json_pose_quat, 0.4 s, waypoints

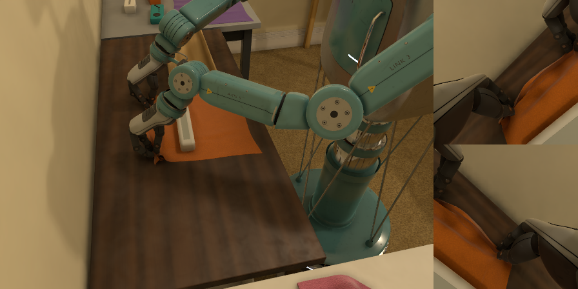R 631 -100 15, -2 0 -100, 100 -1 -2, 0, tips 15 40 125, 24 49 125, 4 50 124. L 627 88 16, -2 0 -100, -100 1 2, 0, tips 14 -39 126, 22 -51 126, 4 -51 126. Base. Camera 577 680 608, -12 -69 -71, -98 18 0
{"right": {"position": [0.631, -0.100, 0.015], "rotation": [0.010, -0.710, -0.704, 0.007], "gripper": 0.000, "thumb": [0.015, 0.040, 0.125], "index": [0.024, 0.049, 0.125], "middle": [0.004, 0.050, 0.124]}, "left": {"position": [0.627, 0.088, 0.016], "rotation": [0.009, 0.702, -0.712, -0.008], "gripper": 0.000, "thumb": [0.014, -0.039, 0.126], "index": [0.022, -0.051, 0.126], "middle": [0.004, -0.051, 0.126]}, "base": [0.000, 0.000, 0.000]}

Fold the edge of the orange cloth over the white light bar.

{"right": {"position": [0.631, -0.101, 0.011], "rotation": [0.010, -0.710, -0.704, 0.009], "thumb": [0.017, 0.058, 0.118], "index": [0.020, 0.038, 0.121], "middle": [0.004, 0.046, 0.123]}, "left": {"position": [0.624, 0.089, 0.010], "rotation": [0.010, 0.703, -0.711, -0.012], "thumb": [0.016, -0.059, 0.118], "index": [0.019, -0.037, 0.120], "middle": [0.005, -0.045, 0.123]}, "base": [0.000, 0.000, 0.001]}
